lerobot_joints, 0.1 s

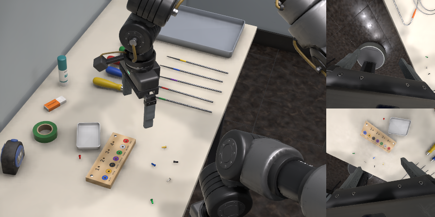R joints -34 125 20 117 -60 17 137, 419 -475 972, 0 0 -100, 0 -100 0, 110. L joints 114 -13 -116 92 -57 22 -163, 452 -71 936, 0 0 -100, 0 -100 0, 110. Torso joints 701. Camera 803 334 1788, -36 -64 -67, -90 43 6
{"right_j1.pos": -33.9, "right_j2.pos": 124.8, "right_j3.pos": 19.7, "right_j4.pos": 116.6, "right_j5.pos": -60.2, "right_j6.pos": 16.9, "right_j7.pos": 137.4, "right_grip.pos": 100, "left_j1.pos": 114.0, "left_j2.pos": -13.3, "left_j3.pos": -116.2, "left_j4.pos": 92.2, "left_j5.pos": -57.2, "left_j6.pos": 22.2, "left_j7.pos": -163.5, "left_grip.pos": 100, "t1.pos": 701.2}

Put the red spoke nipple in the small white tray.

{"right_j1.pos": -36.7, "right_j2.pos": 125.1, "right_j3.pos": 20.4, "right_j4.pos": 113.6, "right_j5.pos": -58.1, "right_j6.pos": 15.5, "right_j7.pos": 138.0, "right_grip.pos": 64, "left_j1.pos": 114.0, "left_j2.pos": -13.4, "left_j3.pos": -116.2, "left_j4.pos": 91.9, "left_j5.pos": -57.2, "left_j6.pos": 22.3, "left_j7.pos": -163.7, "left_grip.pos": 100, "t1.pos": 701.2}
